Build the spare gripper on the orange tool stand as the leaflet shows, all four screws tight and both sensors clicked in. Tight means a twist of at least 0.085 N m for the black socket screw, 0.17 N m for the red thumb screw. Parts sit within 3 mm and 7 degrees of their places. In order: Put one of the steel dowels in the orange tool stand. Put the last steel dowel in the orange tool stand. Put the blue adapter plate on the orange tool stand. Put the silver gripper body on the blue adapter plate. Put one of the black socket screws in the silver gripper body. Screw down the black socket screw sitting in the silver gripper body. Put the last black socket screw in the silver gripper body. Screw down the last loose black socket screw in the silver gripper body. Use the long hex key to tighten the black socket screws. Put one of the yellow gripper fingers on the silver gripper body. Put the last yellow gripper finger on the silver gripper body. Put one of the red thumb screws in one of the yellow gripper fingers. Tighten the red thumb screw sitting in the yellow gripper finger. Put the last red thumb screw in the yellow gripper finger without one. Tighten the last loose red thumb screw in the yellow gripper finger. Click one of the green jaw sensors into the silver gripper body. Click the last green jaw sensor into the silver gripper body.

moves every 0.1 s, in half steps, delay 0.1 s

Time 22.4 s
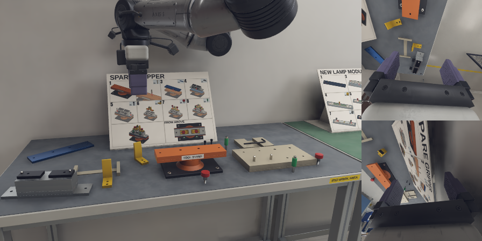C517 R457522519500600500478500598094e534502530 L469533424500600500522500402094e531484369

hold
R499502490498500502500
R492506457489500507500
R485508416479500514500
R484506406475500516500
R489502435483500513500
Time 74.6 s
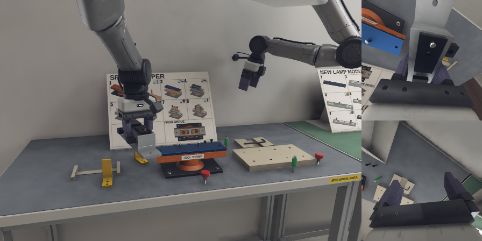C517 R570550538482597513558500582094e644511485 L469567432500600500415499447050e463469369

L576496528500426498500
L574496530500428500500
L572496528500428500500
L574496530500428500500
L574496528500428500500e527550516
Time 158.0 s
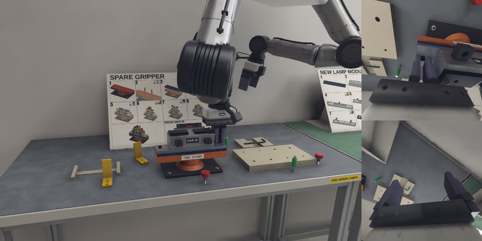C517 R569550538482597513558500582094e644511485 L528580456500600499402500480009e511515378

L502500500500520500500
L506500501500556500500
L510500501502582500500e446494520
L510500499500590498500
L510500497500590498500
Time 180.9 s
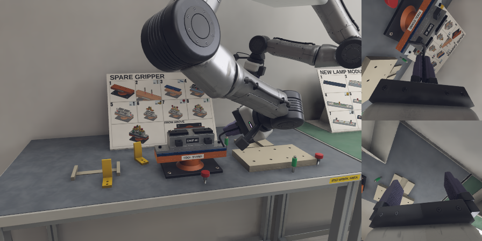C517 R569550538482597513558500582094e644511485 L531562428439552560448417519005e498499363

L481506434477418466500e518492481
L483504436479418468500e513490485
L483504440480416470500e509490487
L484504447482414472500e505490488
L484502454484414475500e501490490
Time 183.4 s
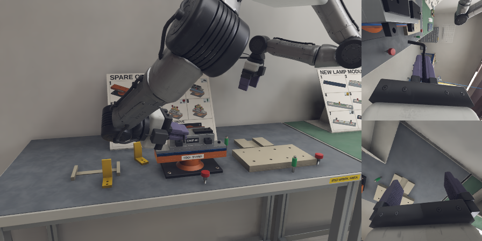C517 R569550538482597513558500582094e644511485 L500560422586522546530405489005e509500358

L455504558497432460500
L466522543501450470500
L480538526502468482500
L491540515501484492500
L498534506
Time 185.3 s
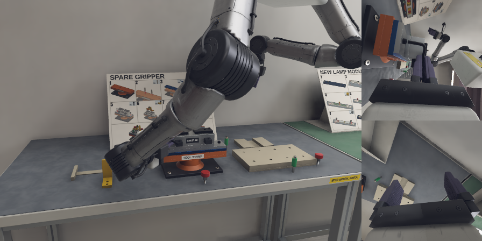C517 R569550538482597513558500582094e644511485 L489570435553500585501400499005e517512371

L500506500
L500508500498500498500
hold
L500508502496500500500
hold
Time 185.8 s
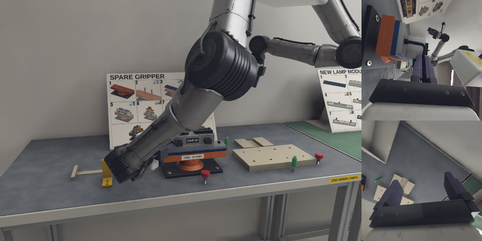C517 R569550538482597513558500582094e644511485 L489571435553498585500400498005e516513372

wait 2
L500504502
L502500502496496500500
L502498502496492500500
L504498502498486500500
L504498504500482500500
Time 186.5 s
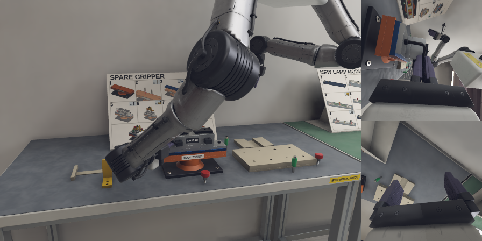C517 R569550538482597513558500582094e644511485 L489570435551500586501400500005e517512371

L504500504500486500500
L502504502500492498500
L500506500
L500508500
hold
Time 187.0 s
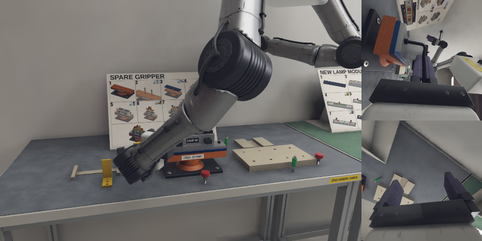C517 R569550538482597513558500582094e644511485 L490571436543499590500400499005e522512370

L500508500
L500508502496500500500
hold
L500508502
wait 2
L500506502
L500504502
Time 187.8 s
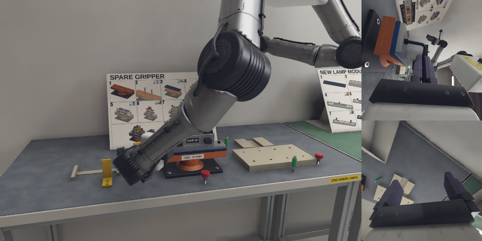C517 R569550538482597513558500582094e644511485 L490571436543498590501400498005e522513371

L500502500494502499500
L498498500496506500500
L496498496498516500500
L495498494500526500500
L491498493500528500500
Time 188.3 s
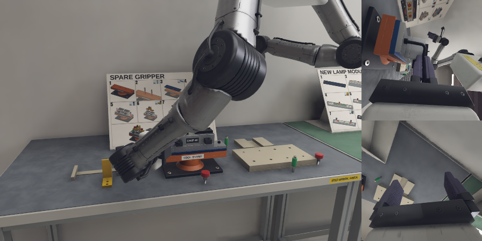C517 R569550538482597513558500582094e644511485 L489570435550500587500400500005e519512370

L493500493500526500500
L496502496500518500500
L500504500
L502506500
L502508500
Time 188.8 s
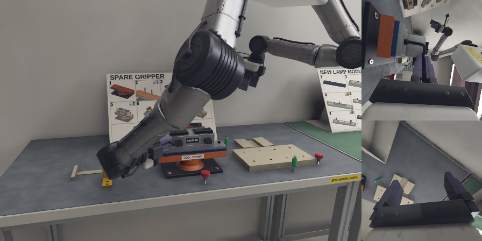C517 R569550538482597513558500582094e644511485 L488571434563500578501400499005e511512374

L502508500
L502508500
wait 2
L502506502
L502504502
L502500502
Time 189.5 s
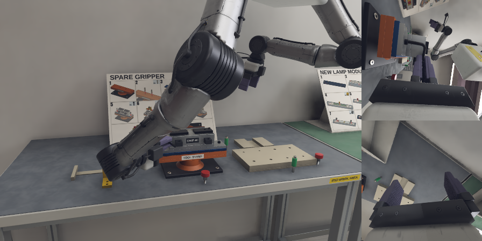C517 R569550538482597513558500582094e644511485 L488571434563499578501400498005e511513375

L502496502496496500500
L504496502498488500500
L504498502500480498500
L502502502500484498500
L502506502500490500500
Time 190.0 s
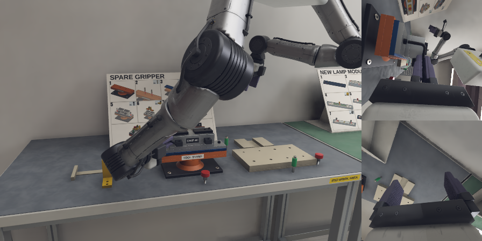C517 R569550538482597513558500582094e644511485 L489570435555500583500400500005e514512372

L498506500
L500506498
L500506500
hold
hold
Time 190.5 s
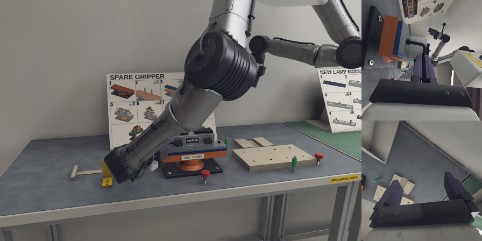C517 R569550538482597513558500582094e644511485 L489571435553499585500400499005e516513372

L498502500498506500500
L496502498498512500500
L494502496498520500500
L495502494500526500500
L493502493500528500500
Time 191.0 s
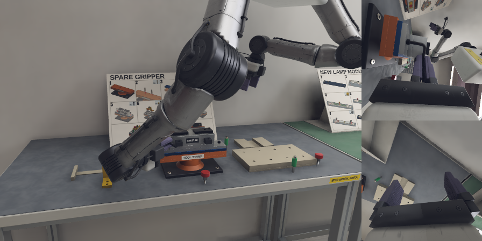C517 R569550538482597513558500582094e644511485 L488571434562499578500400499005e512513374

L492502495498528500500
L492502495498530500500
L492502495500530500500
L492502495500530500500e451494528
L492502497500530500500e447486528
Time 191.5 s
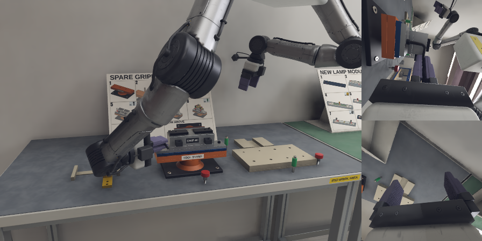C517 R569550538482597513558500582094e644511485 L486571433580499560499400499005e501513381

L492502497498524502500e458490523
L494502498498518502500e472494518
hold
hold
hold
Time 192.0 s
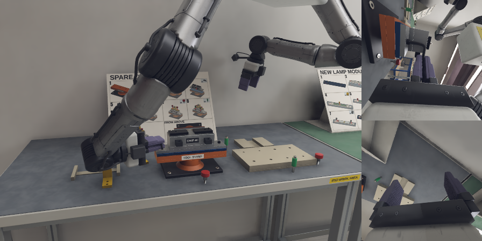C517 R569550538482597513558500582094e644511485 L484571432588499547499400500005e493511386

L502502500500498500500
L502502500500494500500
L504500500500490502500
L506496502498488502500
L504482500498490500500
L502464500500494498500
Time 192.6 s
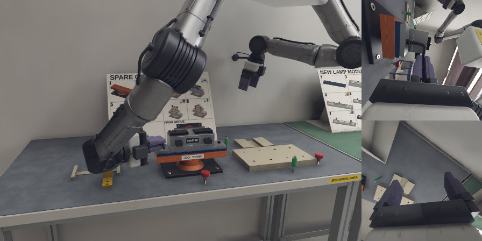C517 R569550538482597513558500582094e644511485 L485571433585500553500400500005e495511383

L500444500
L500426500
L502418500502500502500
L508420505504502504500
L529440518509512513500
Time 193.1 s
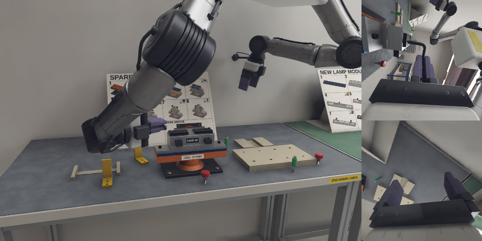C517 R569550538482597513558500582094e644511485 L486555433584500555501400500005e497504369

L555466535516522523500
L588498554525534538500
L609520567530542551500
L618532576533546555500
L616536576535546555500
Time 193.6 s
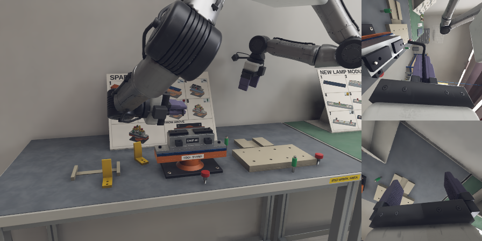C517 R569550538482597513558500582094e644511485 L503549444592517535526405480005e499503366

L614536576535546557500
L612534576533546557500
L612534578533548557500
L612534580533548557500
L610534581535546557500
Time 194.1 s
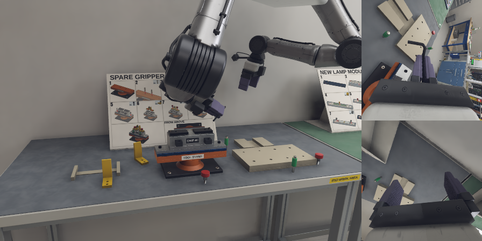C517 R569550538482597513558500582094e644511485 L534558464581558507548439437005e505515381

L610532581535546557500
L606532579533544555500
L598534576532542553500
L579542565526536544500
L556552545519524532500
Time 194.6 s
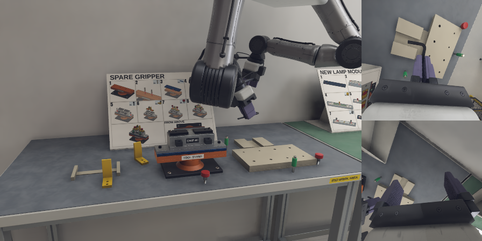C517 R569550538482597513558500582094e644511485 L563568486544590503533487407005e518526406

L528568522511512517500
L507576507e507502515
L498580500e499500510
L496574498500500500500
L498558498
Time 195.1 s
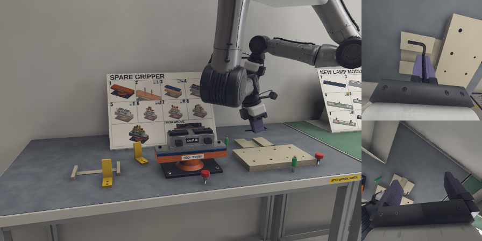C517 R569550538482597513558500582094e644511485 L571585492531595507523500403005e524528415

L498542498
L498524500
L500512500
L500506500
L500506500
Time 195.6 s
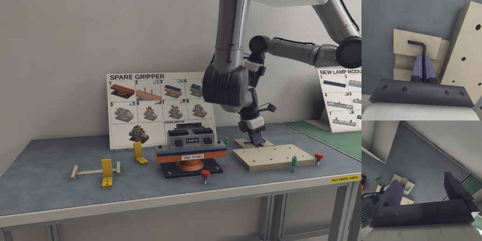C517 R569550538482597513558500582094e644511485 L571596492531595507523500403005e526528417

hold
hold
L500504500500500500514
L500504500500500500511
hold
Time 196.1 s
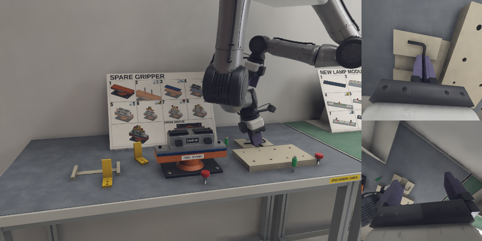C517 R569550538482597513558500582094e644511485 L571596492532594507523500403005e526528417

L498502498
L500500500500500502500
L500500500
hold
L500494500
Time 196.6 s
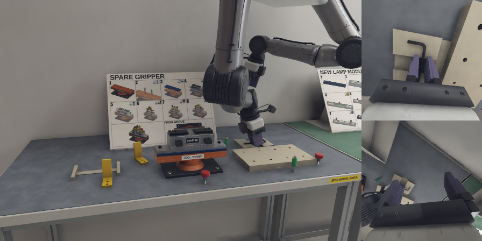C517 R569550538482597513558500582094e644511485 L571596492531595507523500403016e526528417

L500486500
L500468500
L500452500
L498440500e487498491
L498436500e487498493
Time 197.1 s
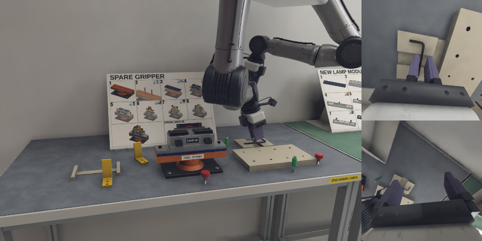C517 R569550538482597513558500582094e644511485 L571588492531595507523500403016e526528415

L500450500e492500495
L502470500
L502488500
hold
L500500500
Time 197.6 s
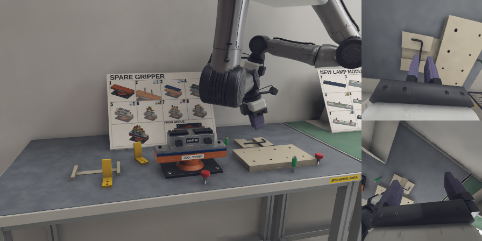C517 R569550538482597513558500582094e644511485 L571579492531595507523500403016e524527414

hold
B501500501
B499499508
B497497523
B495493540
B492491553
B490491563
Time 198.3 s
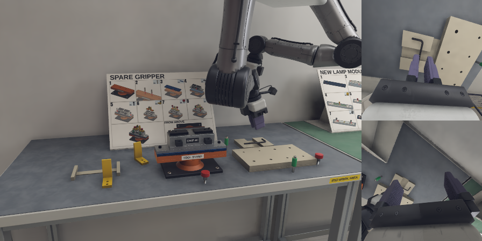C517 R566550538481597512552500585094e644511490 L571579492531595509529500404016e529527412

B489491569
B489491571
B489491567
B489493559
B491495547
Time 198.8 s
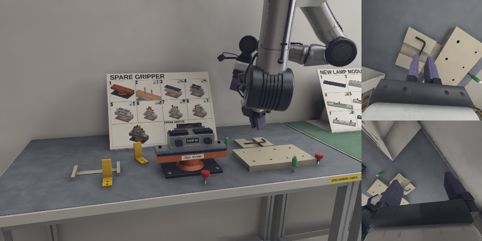C517 R555550535479597507530500595094e643511508 L571579492527595516551500414016e550527403

B494497533
B497499517
hold
hold
hold
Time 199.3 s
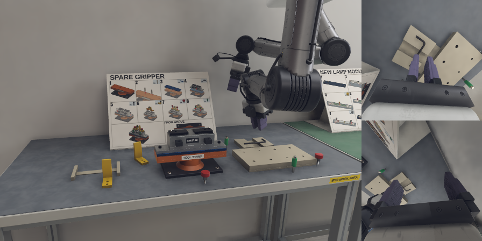C517 R552550532478597505519500598094e642511514 L572579491525595519560500420016e560527400

hold
L500494500
L494486498500498500500
L479474490500494502500
L458468478498490502528
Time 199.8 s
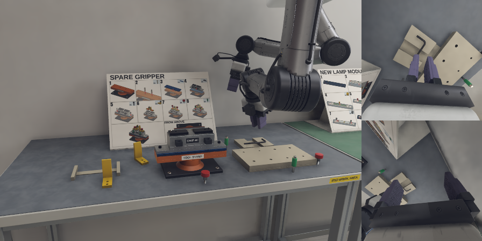C517 R552550533478597505520500598094e642511514 L571577490525595519561500421016e560527400

L429468466496482504500
L405470456494476505500e465490457
L392472447494472505500e460486452
L384474444494470505500e460484452
L384476444494470505500e462482457
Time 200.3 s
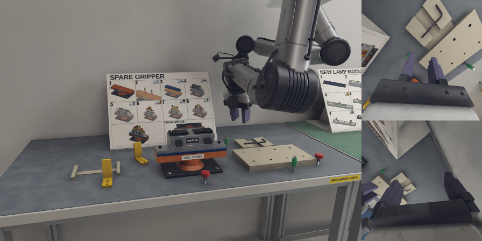C517 R551550532478597505520500598094e642511514 L548568479517597520576500435037e553525391

L384478444494470505500
L384478442492470505500
L386478442492470503500
L384478444492472503500e458480472
L384484444492470503500e456478476
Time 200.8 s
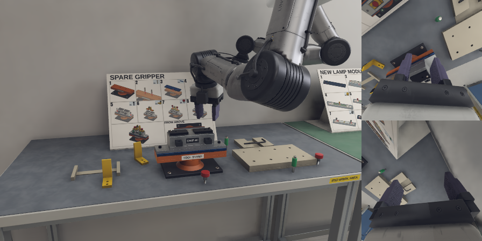C517 R552550533478597505520500598094e642511514 L517562464508598517591499458044e544520381

L382488442492470503500e457480480
L384494442492470503500e461480487
L384498442492470503500e460482493
L382498442492470503500e458480498
L382500442490470501500e456482502
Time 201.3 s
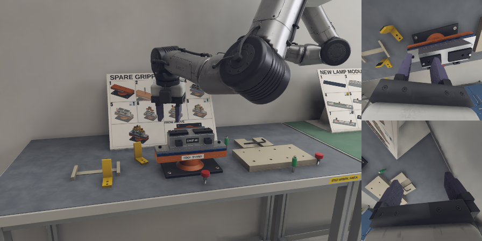C517 R552550532478597505520500598094e642511514 L486560448502599511599499485044e532515376

L384502442490470501500e453480508
L386508442492470501500
L388514444492470501500
L400530449492474499500
L417544459494478499500
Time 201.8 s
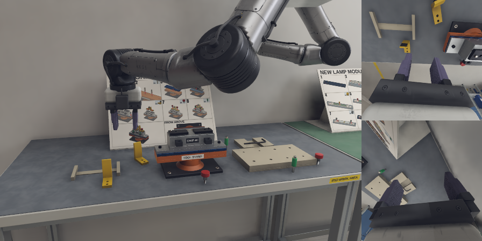C517 R552550532478597505520500598094e642511514 L455562433500600503599499513044e520510379

L446560473496486502500
L471570486496492502500
L490564495
L498550500
L502532500
